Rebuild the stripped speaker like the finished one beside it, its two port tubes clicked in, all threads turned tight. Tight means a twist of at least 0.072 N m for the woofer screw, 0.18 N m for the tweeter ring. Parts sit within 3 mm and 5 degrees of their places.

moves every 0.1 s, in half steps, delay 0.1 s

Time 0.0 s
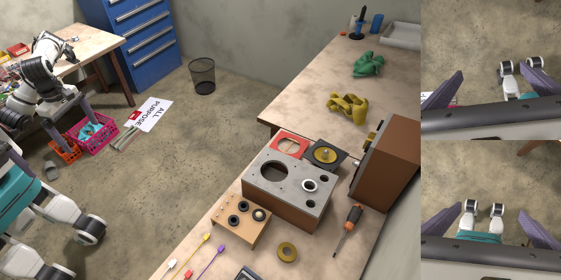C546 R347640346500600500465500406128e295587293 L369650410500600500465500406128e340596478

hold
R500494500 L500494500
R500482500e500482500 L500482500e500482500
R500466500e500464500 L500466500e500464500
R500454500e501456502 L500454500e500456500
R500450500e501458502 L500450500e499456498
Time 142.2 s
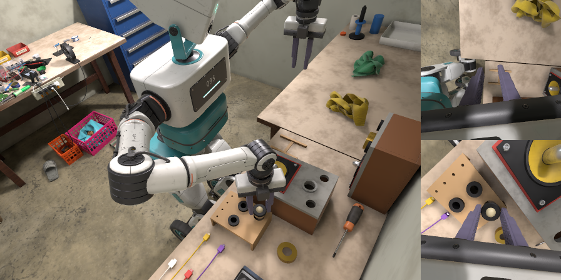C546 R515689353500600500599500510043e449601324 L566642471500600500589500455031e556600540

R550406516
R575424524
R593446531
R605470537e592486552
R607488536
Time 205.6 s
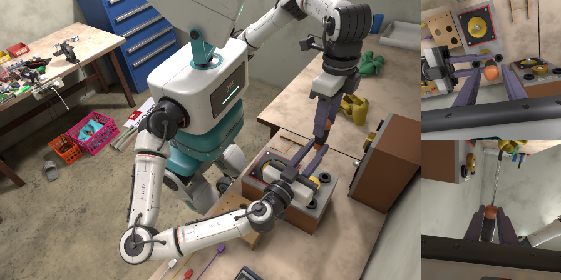C546 R558641373569492572428500569026e438656315 L557628371500600500569500572046e554572446

L500528500
L500514500
L500504500
hold
L500498500500502500469
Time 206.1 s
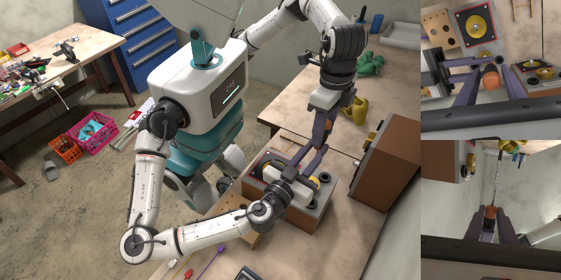C546 R558641373569492572428500569026e438656315 L557635371500600500569500572046e556574446

hold
hold
hold
hold
hold
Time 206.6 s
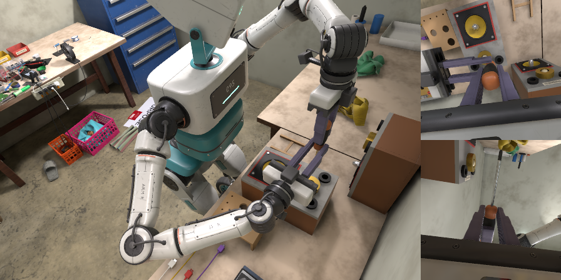C546 R558641373569492572428500569026e438656315 L557635372500600500570500572029e556574446

L498500501
hold
hold
R500500500500500500514
hold
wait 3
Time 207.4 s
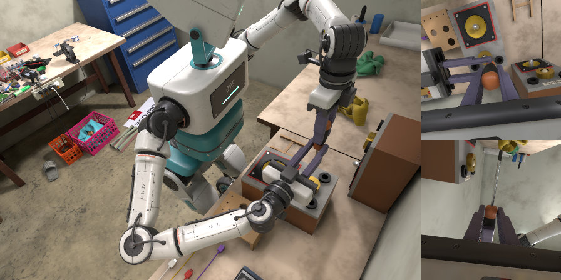C546 R558641373569492572428500569037e437656315 L557635372501600500570500572028e556574447

hold
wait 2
R491504490497500503500
R477508477492500508500
R457514455485500514500
R440520435480500518500 L500498500500498500500
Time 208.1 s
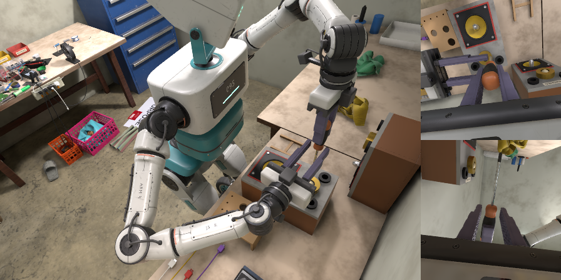C546 R556642370569496572428500569040e435653314 L557635372500600500570500572028e556574447

R426524424477500523500 L495492497500488500500
R423526419476500525500 L486484495500476500500
R426526422475500523500 L463482491500456500500
R432522431476498521500 L441486487500436500500e453476487
R449516449484498517500 L423498481500418500500e442474482
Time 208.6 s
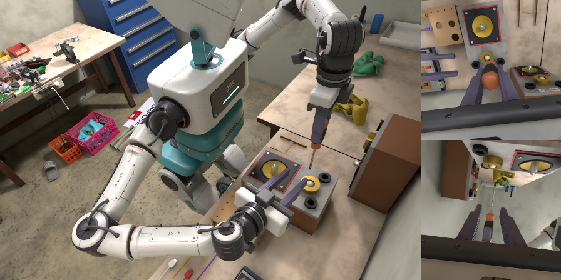C546 R536649350567526569428500570040e417635314 L553632371500600500554500584028e553572445

R470510466490500511500 L416514481500408500500e441480480
R488506485 L433534482500414500500e452486484
L456546489500426500500e476496488
L476542496501448502500e500506492
L491528498499470502500e507508496
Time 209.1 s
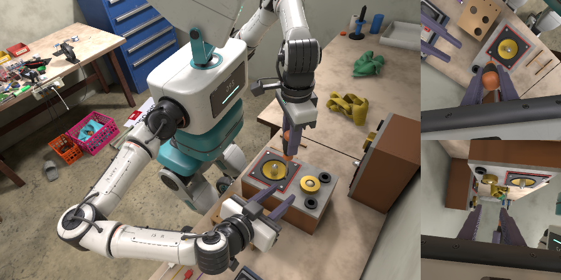C546 R529651342564537567428500569040e413630316 L535638366501600500479500598028e540567441

L499512498
L502502499500498500500
hold
L500500500
hold
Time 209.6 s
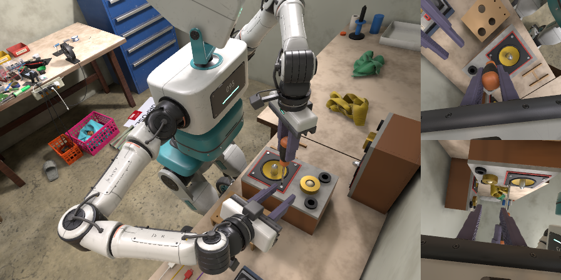C546 R529651342564537567428500569040e413631316 L534642366500600500466500594028e541569440

L500506500500508500500
L500514500500516500500
L500520500500512500500
L500522500500512500500
L500514500500546500500
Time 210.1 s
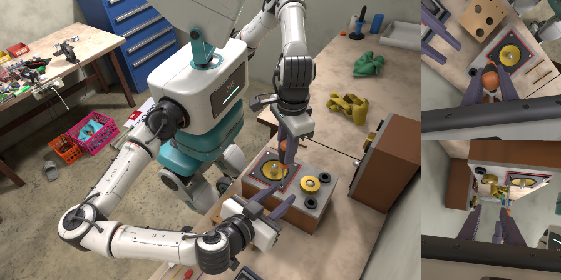C546 R529651342564537567428500569040e413631316 L534645366500600500474500597029e542569440

L500514500500588500500
L502514499500606500500
L502514499500610500500
L501514498500610500500
L501514498502610499500e523524492
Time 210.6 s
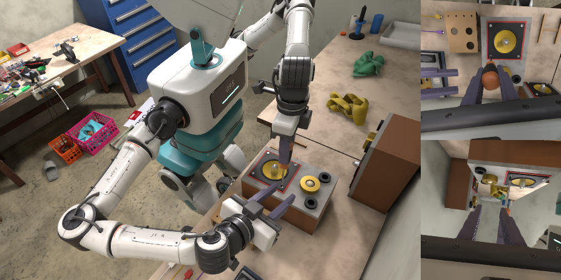C546 R529651342564537567428500569040e413631316 L533645366500600499556500583028e549574439

L501514498502610499500
L501514498500608500500
L502514499500600500500
L502512499500590500500
L501512498500586500500
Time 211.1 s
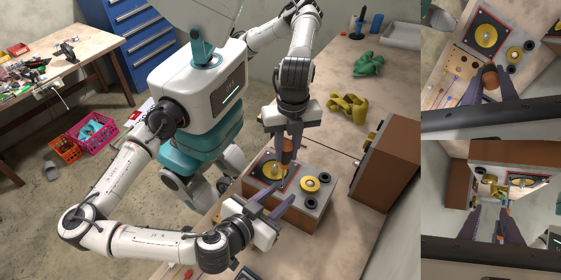C546 R529651342564537567428500569040e413631316 L533645365500600500600500498028e554580437

L501512498500584500500
L499512498500584500500
L500512500499584498500e510514497
L500512500500584500500e510514497
L500512500500586500500e512518497
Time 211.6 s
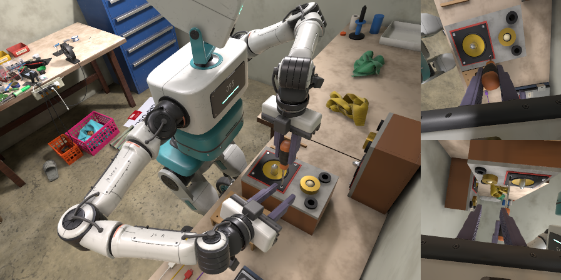C546 R529651342564537567428500569040e413631316 L533645365500600500568500427028e557585436

L500512500500586500500e511520495
L499512498500584500500e511520495
L499512498500584500500e509520496
L500512500500584500500e509518496
L500512500500584500500
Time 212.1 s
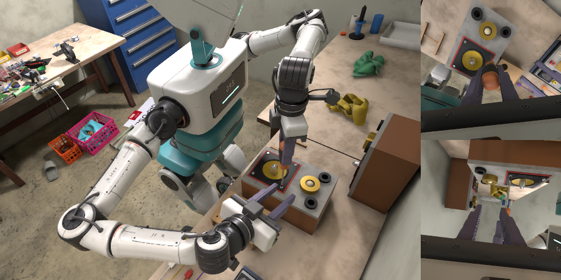C546 R529651342564537567428500569040e413631316 L533645365500600500494500400029e559589435

L500510500500584500500
L500510500500586500500
L500510500500586500500
L500510500500584500500
L500510500500584500500
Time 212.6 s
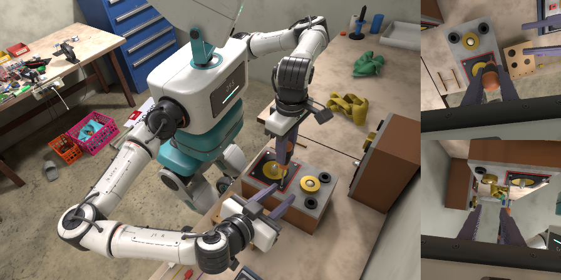C546 R529651342564537567428500569040e413630316 L533645366500600500425500434028e561593434

L500510500500586500500
L502510499500582500500
L500510500500552500500
L500510500500520500500
hold
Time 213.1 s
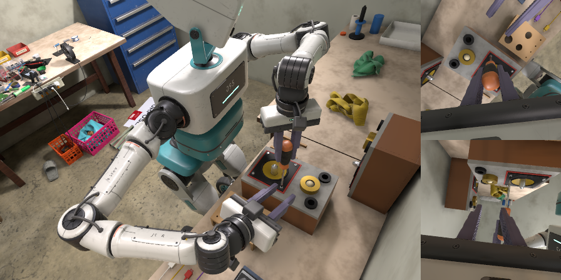C546 R529651342564537567428500569040e413630316 L533645366500600500401500489028e562596433

hold
L499496498500498500500
L500482500500486500500
L499468504500448500500e485456514
L498466509500410500500e483444521
L498468515500392500500e489454521
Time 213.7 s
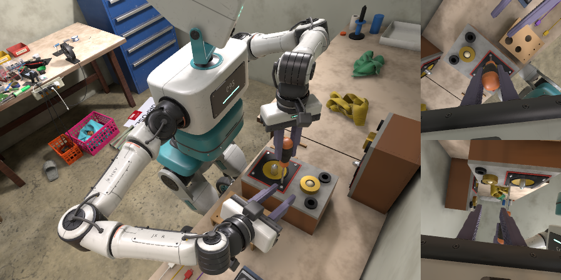C546 R529651342564537567428500569040e413631316 L533642366500600500404500471028e560592434

L497474521500388500500e498466525
R500502500 L497480528500388500500e501466529
L496484532501390502500e500466533
L497488534501388502500e501466537
L497490534500388500500e498464538
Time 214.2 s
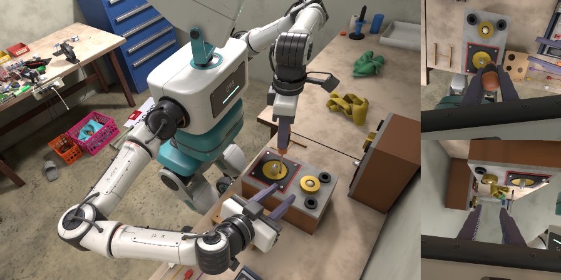C546 R529651342564537567428500569040e413631316 L532635373500600500478500402028e559581441

L495492535500388500500e495462536
L495496535500388500500e491464537
L495498535500390500500
L496498532500392500500
L496498532500392500500
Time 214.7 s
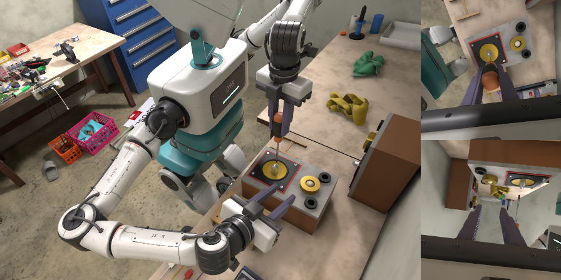C546 R529651342564537567428500569040e413631316 L531634382500600500575500434028e558571452

L495500535501390502500
L495502536500388500500
L497504536502388499500
L497504534502388499500e461462539
L496508532500388500500e452462539
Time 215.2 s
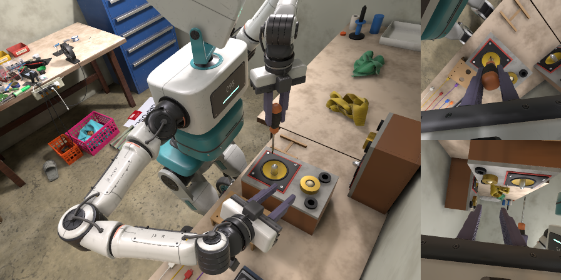C546 R529651342564537567428500569040e413631316 L530634392500600500594500534028e552562463

L496512532500388500500e462472535
L496514530500388500500e486488526
L496520526500390500500e513502517
L499526519502394499500e527512507
L499524511502418501500e515508500
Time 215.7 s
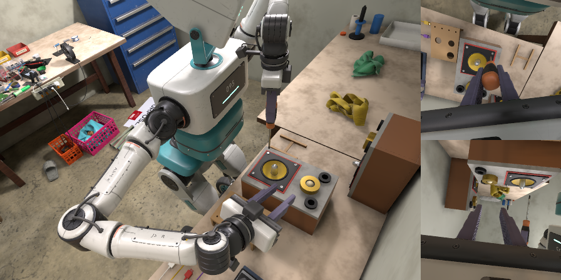C546 R529651342564537567428500569040e413631316 L529638400500600499515501599028e546556472

L499518504500446500500e504502499
L499510502500472500500e503500497
L500504500500490500500e501500498
Le499502498
hold
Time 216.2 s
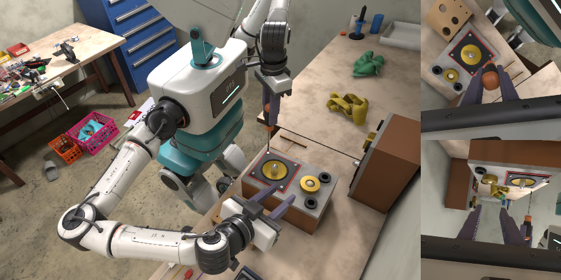C546 R529651342564537567428500569040e413630316 L529642402500600500469500595028e548557472

L500498500500502500500
L500504500500510500500
L499510498500518500500
L499518498
L499522498500510500500
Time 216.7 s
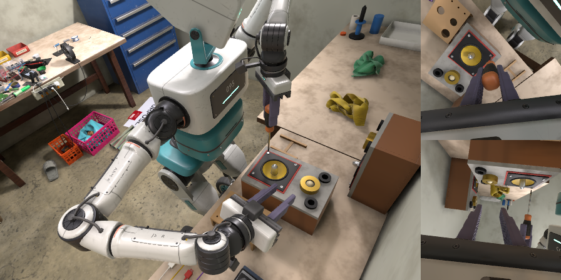C546 R529651342564537567428500569040e413631316 L529643401500600500476500597028e549558471

L500516500500544500500
L502510499500584500500
L502510499501604502500
L502510499501610502500
L502510499500610500500e542536487
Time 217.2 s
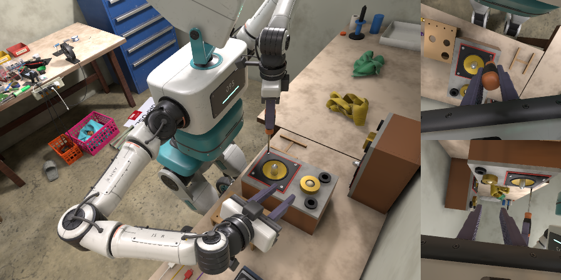C546 R529651342564537567428500569040e413631316 L528645401500600500530500595028e557563469

L502510499500610500500e538536488
L502510499500610500500e538540486
L502510499500608500500e535540485
L502510499500598500500e531538486
L502510499500586500500e526534487
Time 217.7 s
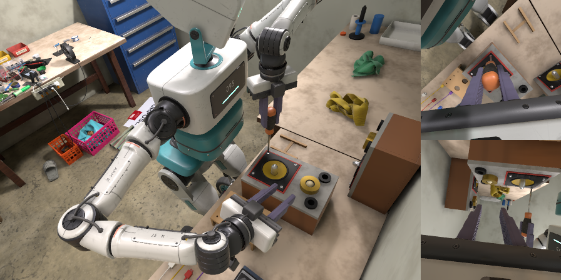C546 R529651342564537567428500569040e413631316 L528645401500600500598500522028e567573465

L502510499500582500500e522532488
L502510499500580500500e519530487
L502510499500580500500e517530487
L502510499500580500500
L502510499500580500500
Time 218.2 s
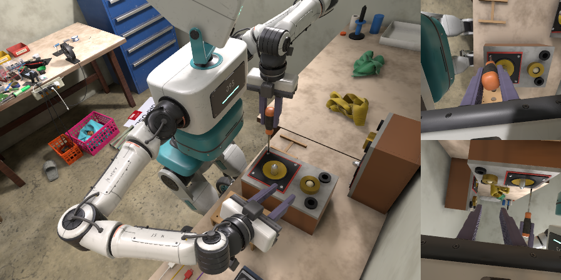C546 R529651342564537567428500569040e413631316 L528645401500600500584500446028e572581462

L502510499500580500500
L502510499499582498500
L502510499499582498500
L502510499500582500500e510524491
L502510499498582501500
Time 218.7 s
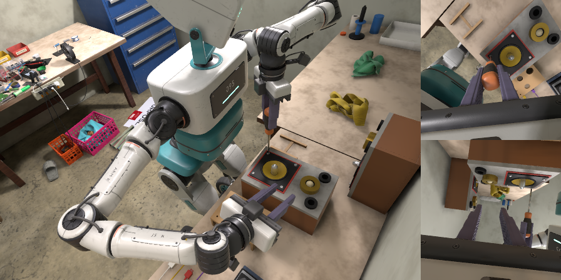C546 R529651342564537567428500569040e413631316 L528645401500600500524500403028e576589458

L500510500498582499500
L500510500499582498500
L502510499500584500500e504508499
L502510499500582500500e503502503
L502510499498564501500
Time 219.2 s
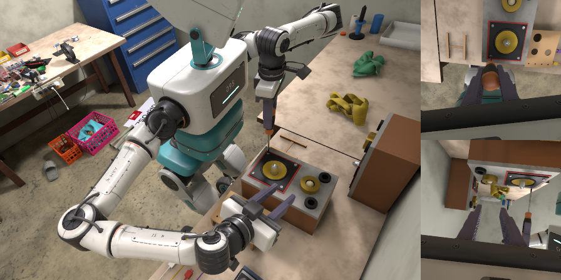C546 R529651342564537567428500569040e413631316 L528645401500600501451500413028e577594455

L502510499498544501500
L500510500500534500500e504508499
L500500500500492500500e498496501
hold
hold
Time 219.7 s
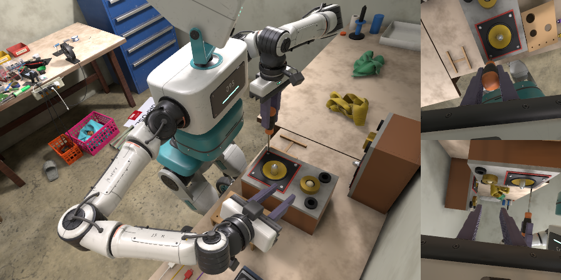C546 R529651342564537567428500569040e413631316 L528645401500600501428500430028e578595455

hold
hold
L500486500500496500500e494480508
L502474499500488500500e488460516
L505474497500454500500e484456519
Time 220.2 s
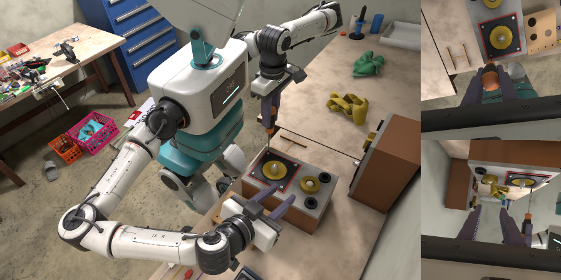C546 R529651342564537567428500569040e413631316 L528643401499600500432500427028e577593456

L509480494500416500500e484460519
L514484490500400500500e484464519
L517488487500396500500e484466517
L519492487500396500500e483470515
L519496485498396499500e483470515
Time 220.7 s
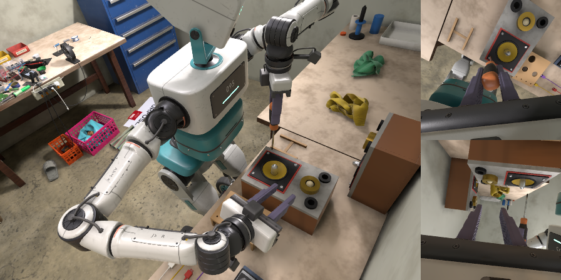C546 R529651342564537567428500569040e413631316 L532639399499600500509501400028e573582461

L521498486499396498500e481470513
L521496486500394500500e480470509
L519498485500394500500e485480504
L519500485500396500500
L521500486499396498500
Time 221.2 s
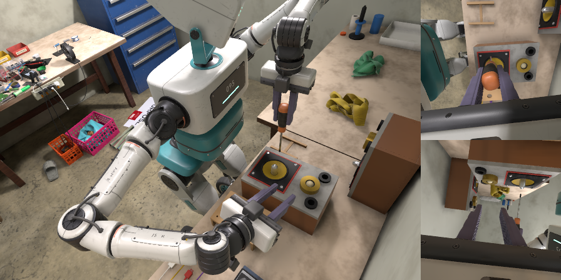C546 R529651342564537567428500569040e413630316 L537638395499600500589501455028e568575464

L521498486499394498500
L519500487500394500500
L519502487500396500500e471474499
L519502485499396498500e467474498
L519502485499396498500e468476496
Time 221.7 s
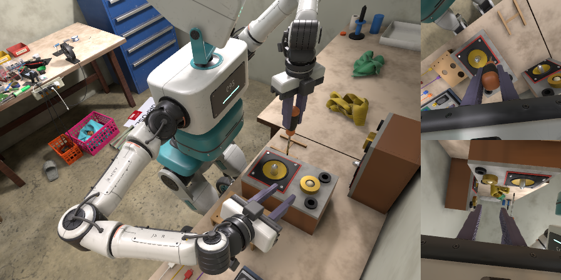C546 R529651342564537567428500569040e413631316 L543638391500600500585500552028e561568464

L519504487500396500500e469478494
L519506487498394501500e469480492
L517510487500396500500e468484490
L516512490500404500500e468486488
L511512493499428498500
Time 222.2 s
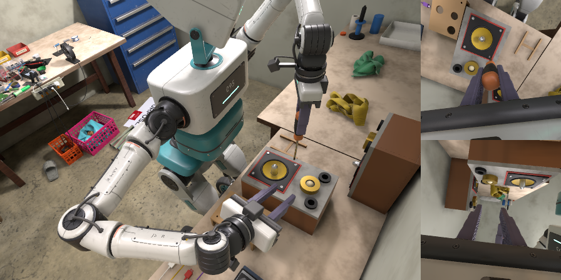C546 R529651342564537567428500569040e413631316 L548641387500600500502500600028e553563462

L503510497499454498500
L500506500500478500500
L500502500
L501500502500498500500
L500500500
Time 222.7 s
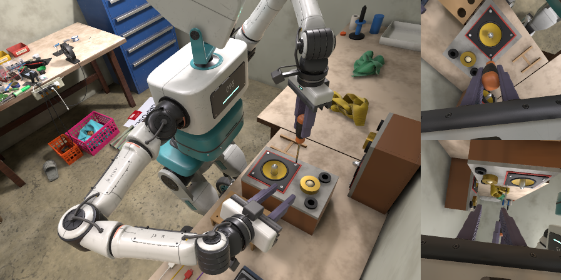C546 R529651342564537567428500569040e413631316 L549642386500600500472500596028e549561460

L500500500
L500502500500502500500
L499506498501510502500
L499510496501518502500
L499516498500514500500
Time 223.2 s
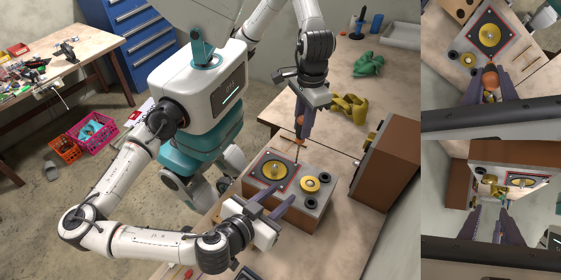C546 R529651342564537567428500569040e413631316 L549643386500600500476500597028e549562460

L500520500499512498500
L500514500500546500500
L499510498500588500500
L502510499501606502500
L502510499501610502500e539530500
